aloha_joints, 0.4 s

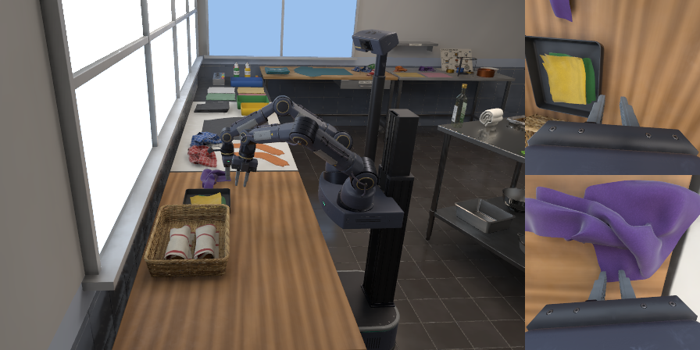R joints -2 58 -15 61 -8 61 -8, 620 -262 18, 0 0 -100, 10 -99 0, 22. L joints -4 52 33 79 -54 66 -38, 561 28 107, 17 -1 -98, -98 0 -17, 27. Torso joints 490. Base. Camera 616 1813 905, -8 -92 -39, -100 8 2
[-0.070, 0.908, 0.572, 1.379, -0.939, 1.146, -0.656, 0.24, -0.035, 1.005, -0.259, 1.058, -0.145, 1.062, -0.136, 0.20, 0.490, 0.000, 0.000, 0.000]

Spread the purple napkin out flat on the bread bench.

[-0.070, 0.909, 0.572, 1.379, -0.939, 1.146, -0.656, 0.24, -0.027, 1.019, -0.258, 1.051, -0.145, 1.054, -0.139, 0.35, 0.490, 0.000, 0.000, 0.000]
